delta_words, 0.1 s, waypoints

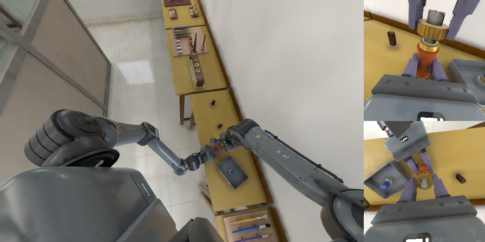R 236 706 127, 0 100 0, -25 0 97, 42. L 239 787 129, 85 21 48, 49 1 -87, 34. Base. Camera 825, 0 93 36, 100 0 0

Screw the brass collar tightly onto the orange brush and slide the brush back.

R down 9 ccw 4 close 10 L right 1 up 1 close 34 B500500500
